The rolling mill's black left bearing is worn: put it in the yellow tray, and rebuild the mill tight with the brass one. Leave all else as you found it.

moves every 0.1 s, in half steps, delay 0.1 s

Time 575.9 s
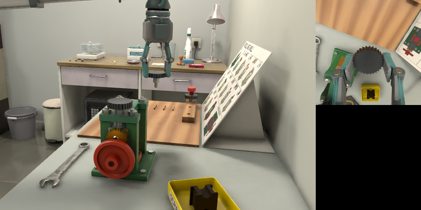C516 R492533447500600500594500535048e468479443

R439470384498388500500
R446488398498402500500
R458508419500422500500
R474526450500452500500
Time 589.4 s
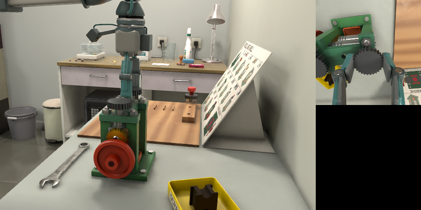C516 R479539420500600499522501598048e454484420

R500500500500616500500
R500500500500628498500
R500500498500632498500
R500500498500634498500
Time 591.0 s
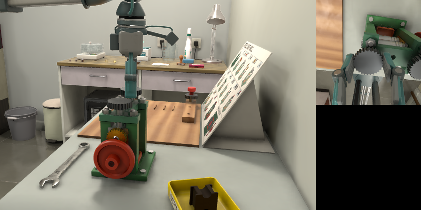C516 R479539420500600501494501400048e454484420

R496500501498634500500
R498500500498634500500
R498500500500634502500
R498500500500634502500
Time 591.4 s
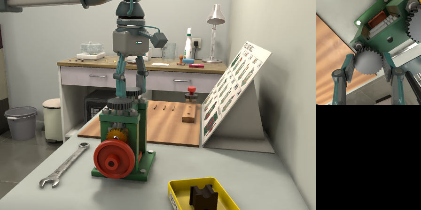C516 R479539420501600500423501436048e454484420

R498500502500634502500
R498500502500636502500
R498500502500636502500
R498500502500636502500
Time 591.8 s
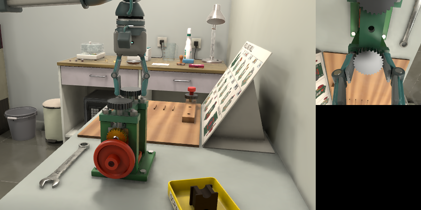C516 R479539420501600500401501511048e454484420

R500500502500634502500
R500500502500632500500
R500500502500618500500
R500500502500600500510
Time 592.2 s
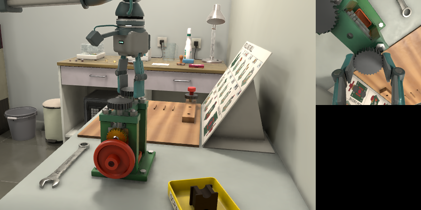C516 R479539420500600499439501579048e454484420

R500500500502564500509
hold
R500500500500510500500
R500500500500496500500
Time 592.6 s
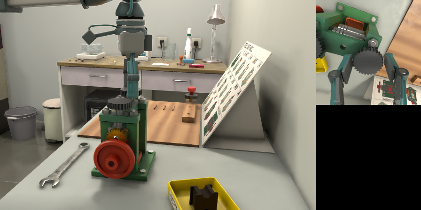C516 R479539420500600500480500598057e454484420

R500500500500460500500
R500500500500420500500
R500500500500388500500
R500500500500374500500
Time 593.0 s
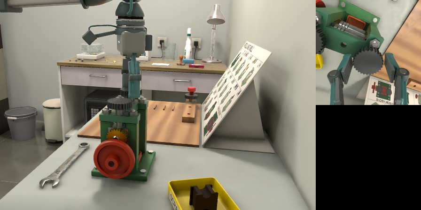C516 R479539420500600500461500592057e454484420

R500500500500368500500
R500500500500366500500
R500500500500364500500
R500500500500364500500
